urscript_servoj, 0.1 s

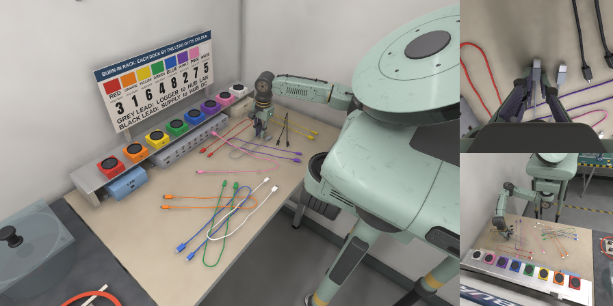R joints 88 107 -85 106 107 -89 113, 628 -258 869, 0 0 -100, -100 7 0, 14. Torso joints 580. Base. Camera 123 525 1582, 49 -56 -67, -76 -66 -1
servoj([1.5314, 1.8655, -1.4902, 1.8469, 1.8759, -1.5614, 1.9660])
rq_move(226)
set_torso([0.580])
set_base([0.000, 0.000, 0.0000])

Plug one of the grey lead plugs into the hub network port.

servoj([1.5349, 1.8772, -1.4673, 1.8093, 1.8928, -1.5909, 1.9338])
rq_move(239)
set_base([0.000, 0.000, -0.0001])
